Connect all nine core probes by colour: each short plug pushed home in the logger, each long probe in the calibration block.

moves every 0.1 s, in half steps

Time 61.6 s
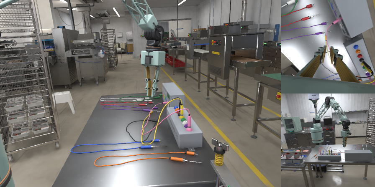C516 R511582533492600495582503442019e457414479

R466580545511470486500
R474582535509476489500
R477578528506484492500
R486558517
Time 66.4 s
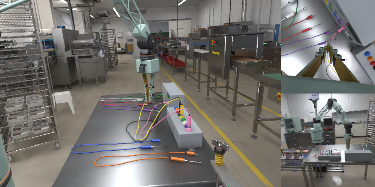C516 R509591547500600500570500428012e453421488

R513466560499536502500
R517480568500536500500
R519488572501538498500
R522496575501538498500
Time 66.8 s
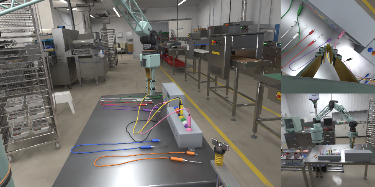C516 R513586561499600498546499411012e452427493

R522504575504536498500
R522508575504536498500
R523512573504538498500
R526524573503538497500
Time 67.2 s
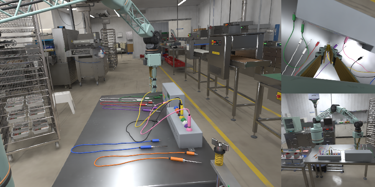C516 R518587577499600498519499402012e452442500

R526540570503534497500
R523560557504524498500
R524572543505514497500
R527556524
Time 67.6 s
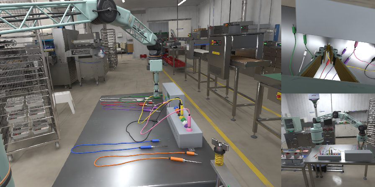C516 R523599588499600498503498400012e454467506

R525528510
R516506503
R506504502
R500502500500500500500
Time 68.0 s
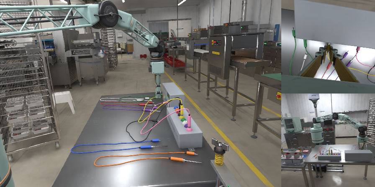C516 R526601589500600500503500400012e456472505

hold
R500500500
hold
R506500499
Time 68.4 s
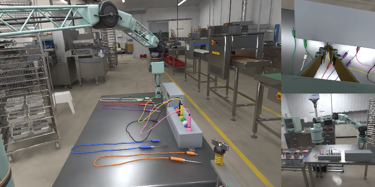C516 R526601589500600500503500400012e456472505

R511500499
R516500500
R514500501501500498500
R510502500
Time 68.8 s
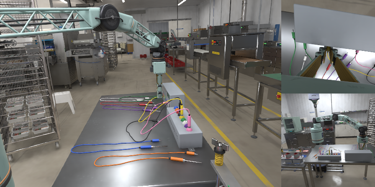C516 R529601589500600500503500400012e457476505

hold
hold
hold
R510500500
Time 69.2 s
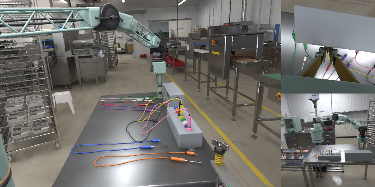C516 R529601589500600500503500400012e457476505

R517500501
R522500502
R522500502
hold
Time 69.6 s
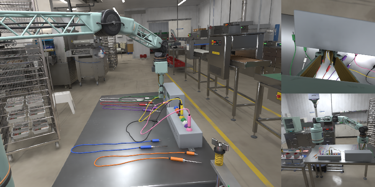C516 R532601589499600500503500400012e458482504

hold
R503500503
R496500502
hold
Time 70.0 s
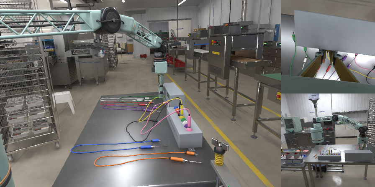C516 R532601589500600501503501400012e458479504

hold
R498500499499500502510
hold
R498500499500500500500
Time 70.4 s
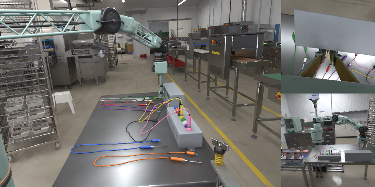C516 R531601589500600500503500400021e458480504

hold
R500496500
R497478500
R495460496
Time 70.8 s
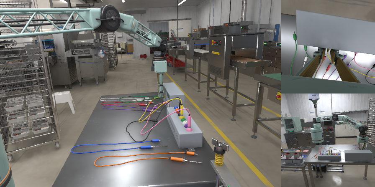C516 R531598589500600500503500400022e458477504

R492462472500504500500
R487478446500508500500
R483488426500512500500
R477494411499516502500
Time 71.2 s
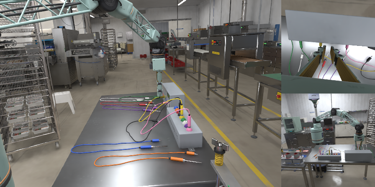C516 R528594576501600501496501400022e457455500

R474502402497520503500
R477506396497522503500
R477504396496522502500
R475506397496520502500
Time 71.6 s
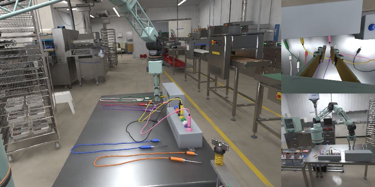C516 R522595554501600502480502402022e458435491

R475508397496520502500
R477508396496522505500
R477506396496522505500
R478508397495522503500
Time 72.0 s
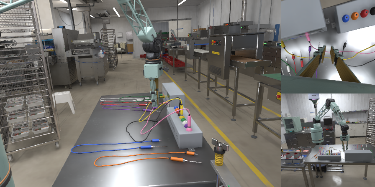C516 R517597531501600502464502407022e460422481

R477512401496520502500
R479516408496514502500
R484518425496510502500
R491520454
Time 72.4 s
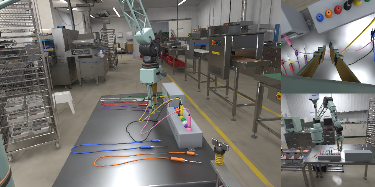C516 R512600513501600502455502411022e463415473

R495518481
R497512495
hold
R502500501499500502500
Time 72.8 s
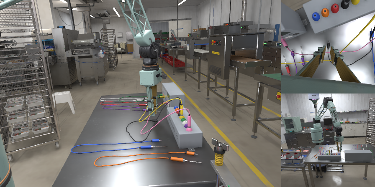C516 R512602512500600500455500411022e464416473

R502500501
hold
R500506500
R500520500500498500500
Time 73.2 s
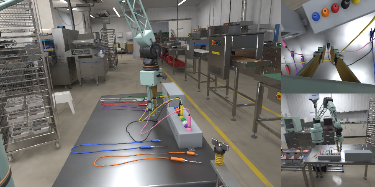C516 R512603511500600500455500411022e464417473

R500532500500496500500
R500538500500496500500
R498536499
R498528499
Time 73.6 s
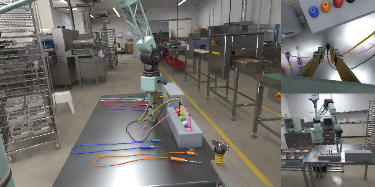C516 R512611511499600500457499410022e466423475

R500514500
hold
R500502500
hold
R500500500500498500500
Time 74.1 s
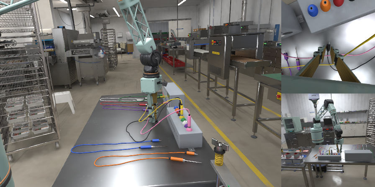C516 R512612511500600500457500410022e467425475

hold
hold
R500500500500500500478
hold
hold
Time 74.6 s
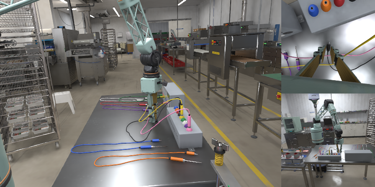C516 R512612511500600500458500409021e467424475

hold
hold
hold
R497492500
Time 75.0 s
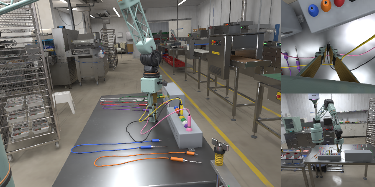C516 R512612511500600500458500409012e467424475

R496472502
R496450507500492500500
R505434519500478500500
R513442534499468502500
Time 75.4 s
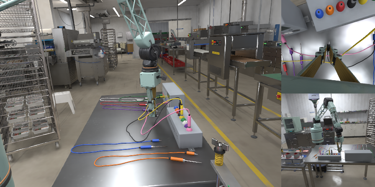C516 R512602513501600501465501406012e463417474

R525464554499466502500
R532488568499464502500
R539500573500462500500
R537506572501468498500
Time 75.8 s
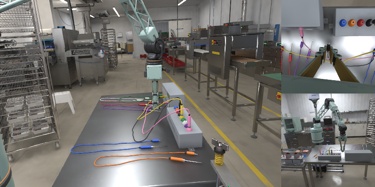C516 R518597527499600498492498400012e462422479

R537518569504478498500
R535524555504488498500
R533518529
R525508507
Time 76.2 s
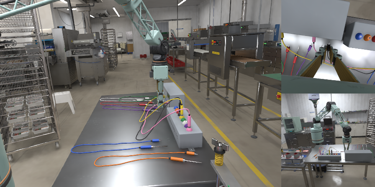C516 R526601538498600498503498400012e465433484

R514502499
R504502498503500497500
hold
hold
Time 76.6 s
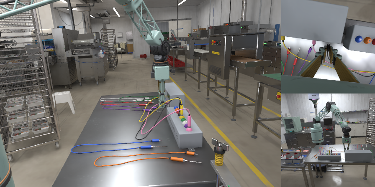C516 R528601538500600500503500400012e465433483

R506500499
R511500499
R516500500
R516500500
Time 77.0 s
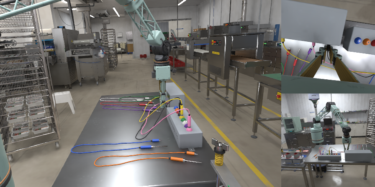C516 R530601538500600500503500400012e466434482

hold
hold
R502500501
hold
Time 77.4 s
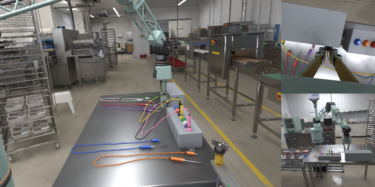C516 R530601538500600500503500400012e466435482

R504500501
R510500500
R517500501
R520500501
